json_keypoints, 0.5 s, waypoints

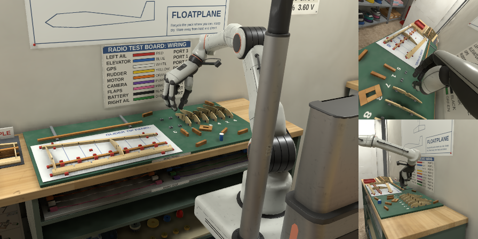R 640 9 95, 0 6 -100, 0 100 6, 11, tips 21 50 177, 34 83 178, 9 83 178, -14 57 94, -30 55 85. Camera -654 720 669, 80 -45 -40, -47 -88 4
{"arm": {"points": [640.9, 1.9, 214.8, 640.3, -7.1, 94.1, 640.3, 24.2, 95.8], "thumb": [21.2, 50.3, 176.7], "index": [33.8, 82.9, 178.1], "middle": [9.4, 83.1, 178.3], "ring": [-14.0, 57.0, 93.7], "little": [-30.0, 55.0, 84.5]}}

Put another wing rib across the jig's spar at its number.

{"arm": {"points": [655.6, -35.1, 192.2, 655.4, -45.8, 71.7, 655.4, -14.5, 73.0], "thumb": [21.2, 50.8, 176.7], "ring": [-14.1, 57.7, 93.2], "little": [-29.5, 54.8, 83.8]}}
